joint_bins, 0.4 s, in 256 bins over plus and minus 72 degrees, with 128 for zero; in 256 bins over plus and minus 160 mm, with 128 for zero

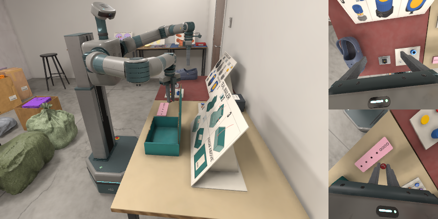R joints 95 44 -96 121 -90 86 -54, 516 -195 888, 2 0 -100, 75 66 1, 22. L joints 106 41 -92 95 -77 97 -126, 627 242 1030, 0 0 -100, 0 -100 0, 128. Torso joints 633. Base. Camera 599 -1240 1367, -11 88 -46, 99 10 -4

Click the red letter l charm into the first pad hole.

128 129 129 135 128 129 133 37 128 128 128 128 128 128 128 255 128 128 128 128
